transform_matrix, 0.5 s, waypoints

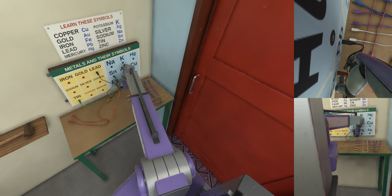R 777 -259 99, 61 66 -45, -22 -41 -89, 7, tips 18 29 104, 18 67 105, 6 35 84, -9 32 78, -18 32 68. Base. Camera 13 115 855, 48 -46 -74, -69 -72 0
matrix: 0.765 -0.215 0.607 0.777 -0.635 -0.407 0.657 -0.259 0.106 -0.888 -0.448 0.099; gripper: 0.007; thumb: 0.018 0.029 0.104; index: 0.018 0.067 0.105; middle: 0.006 0.035 0.084; ring: -0.009 0.032 0.078; little: -0.018 0.032 0.068
base: 0.000 0.000 0.000

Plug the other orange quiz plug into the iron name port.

matrix: 0.766 -0.215 0.607 0.718 -0.635 -0.407 0.657 -0.256 0.106 -0.888 -0.448 0.103; gripper: 0.008; thumb: 0.018 0.028 0.104; index: 0.017 0.066 0.105; middle: 0.006 0.036 0.086; ring: -0.009 0.031 0.078; little: -0.017 0.032 0.071
